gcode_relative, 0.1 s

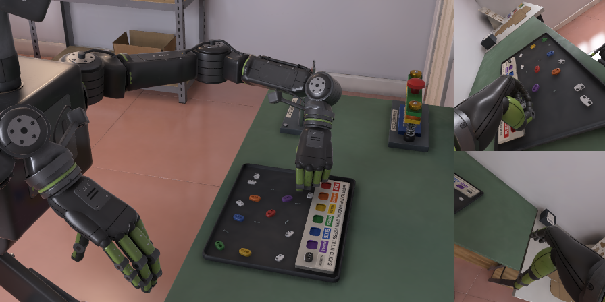R 384 -273 211, 0 0 -100, 100 0 0, 96, tips 15 -12 123, 21 106 124, 4 106 125, -13 107 122, -28 104 102. L 525 272 13, -7 -4 -100, -17 98 -2, 0, tips 17 -40 107, 19 -53 109, 7 -43 69, -10 -41 61, -21 -40 55. Base. Camera 745 -843 789, -28 81 -52, 94 33 0

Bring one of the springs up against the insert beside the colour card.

T2 G91 G1 X1.6 Y-4.9 Z-3.2 A0.0 B0.1 C0.6 S0.0
